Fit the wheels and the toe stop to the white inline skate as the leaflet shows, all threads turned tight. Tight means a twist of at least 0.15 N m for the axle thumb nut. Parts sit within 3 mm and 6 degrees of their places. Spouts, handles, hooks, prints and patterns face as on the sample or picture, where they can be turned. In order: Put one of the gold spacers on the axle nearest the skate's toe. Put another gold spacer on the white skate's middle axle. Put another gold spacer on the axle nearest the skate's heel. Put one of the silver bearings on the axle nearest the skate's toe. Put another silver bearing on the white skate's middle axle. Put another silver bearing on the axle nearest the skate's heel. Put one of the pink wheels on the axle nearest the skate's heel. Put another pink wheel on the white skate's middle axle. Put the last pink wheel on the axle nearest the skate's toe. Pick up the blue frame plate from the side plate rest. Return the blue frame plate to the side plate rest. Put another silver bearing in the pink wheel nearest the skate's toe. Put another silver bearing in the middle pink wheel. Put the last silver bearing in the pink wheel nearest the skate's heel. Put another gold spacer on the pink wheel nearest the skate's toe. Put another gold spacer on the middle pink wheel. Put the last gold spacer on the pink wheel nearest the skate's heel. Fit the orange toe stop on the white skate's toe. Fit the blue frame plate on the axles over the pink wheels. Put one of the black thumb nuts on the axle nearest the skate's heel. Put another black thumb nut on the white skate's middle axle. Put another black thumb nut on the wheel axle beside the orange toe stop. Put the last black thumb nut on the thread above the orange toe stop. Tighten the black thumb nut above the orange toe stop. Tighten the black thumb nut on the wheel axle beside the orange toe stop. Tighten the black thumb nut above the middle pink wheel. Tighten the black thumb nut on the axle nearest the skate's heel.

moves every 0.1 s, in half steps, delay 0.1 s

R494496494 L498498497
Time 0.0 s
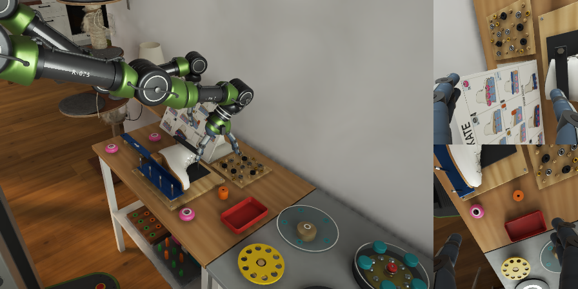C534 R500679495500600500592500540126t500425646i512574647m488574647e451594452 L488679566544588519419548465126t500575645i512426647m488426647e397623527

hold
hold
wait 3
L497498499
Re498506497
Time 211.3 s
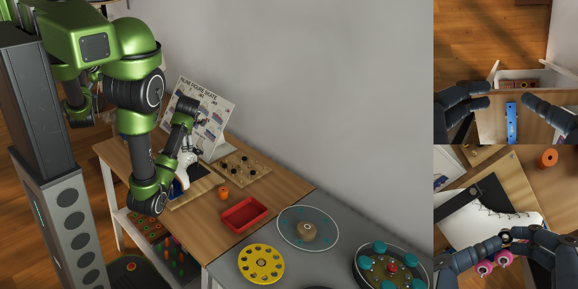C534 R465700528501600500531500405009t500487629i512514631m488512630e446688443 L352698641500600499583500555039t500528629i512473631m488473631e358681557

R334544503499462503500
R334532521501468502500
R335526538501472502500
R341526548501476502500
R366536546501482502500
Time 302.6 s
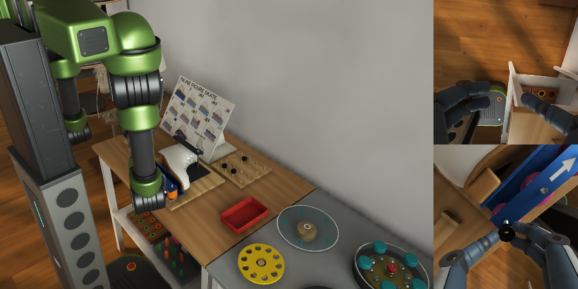C534 R418713538500600500505500400015t500483645i512517647m488513645e446685443 L322724610500600500575500566039t500528629i512473631m488473630e360684532

R504516500
R502514499
R501514497
hold
hold
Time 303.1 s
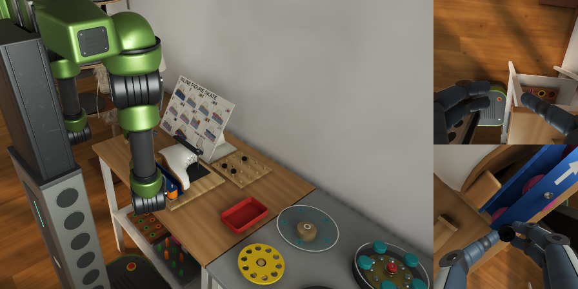C534 R418717539499600500505500400015t500483645i512517647m488513645e447685442 L322724610500600500575500566039t500528629i512473631m488473630e360684532

hold
hold
R502500499500536500500
R502500499500572500500
R502500499500602500500
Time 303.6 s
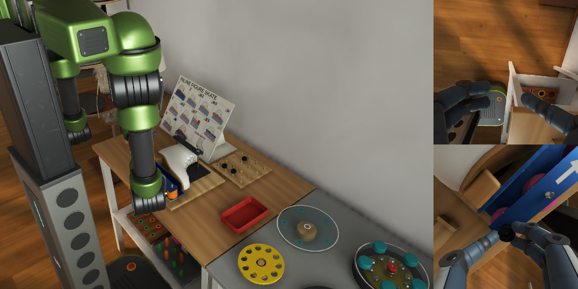C534 R418717538500600500502500400015t500483645i512517646m488513645e447685442 L322724610500600500575500566039t500528629i512473631m488473630e360684532

R502500499500614500500
R503500498502618499500
R503500498502618499500
R503500498501618497500
R502500496501612497500
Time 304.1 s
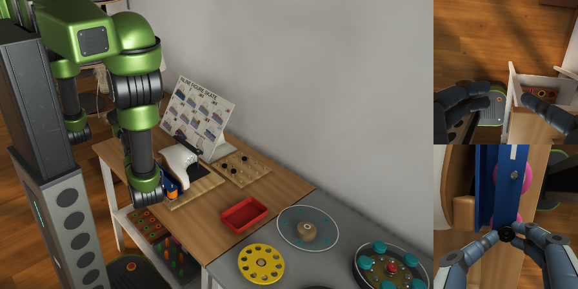C534 R419717539499600500434499425015t500483645i512516646m488513645e443685450 L322724610500600500575500566039t500528629i512473631m488473630e360684532

R502498496499582498500
R501498497500548500500
R501500497500520500500
hold
hold
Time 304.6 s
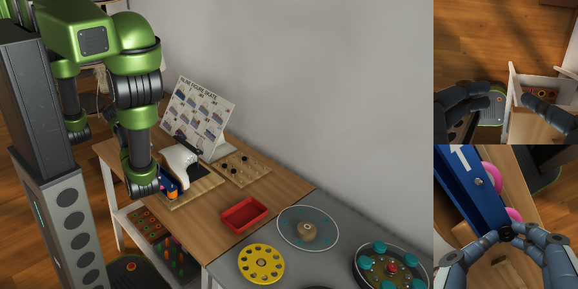C534 R419717539500600500405500468015t500483645i512517646m488513645e439684458 L322724611500600500575500566039t500528629i512473631m488473630e360684531

hold
R500498496506500501500t500507498i500493497m500497499
R500494496510500505500t500501500i500499500m500500501
R501484494516500507500t500499500i500501500m500502500
R501466494517500508500t500498500i500503500m500503500
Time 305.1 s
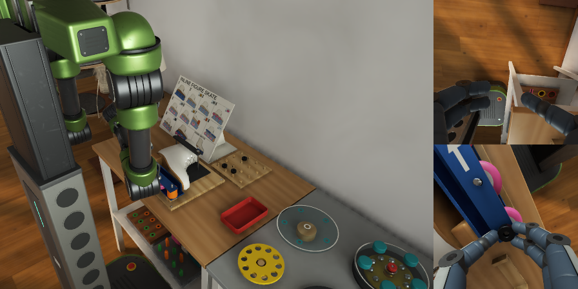C534 R419717539498600503405500469017t500481645i512518646m488514646e440684457 L322724610500600500575500566039t500528629i512473631m488473630e360684531

R504434495519500507500t500497499i500503499m500503499
R512404497517500508500i500502500m500503500
R540390503514502508500t500498500i500502500m500504500
R572392509510504505500m500504501
R609428516500506500500t500499501
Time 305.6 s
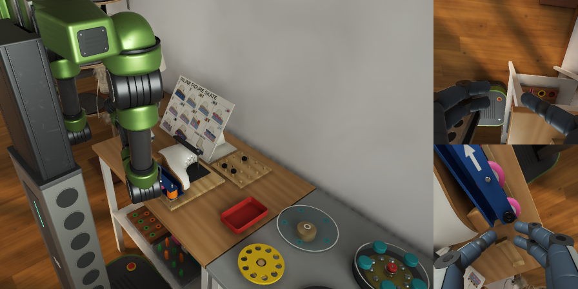C534 R422702539493599515405498469025t500478645i512521646m488519646e441684454 L322724610500600500575500566039t500528629i512473631m488473630e360684532

R637470518488510496500m500502501
R653502522481514493500
R660514522479518492500m500501500
R662518521481526493500
R663516518484534493500
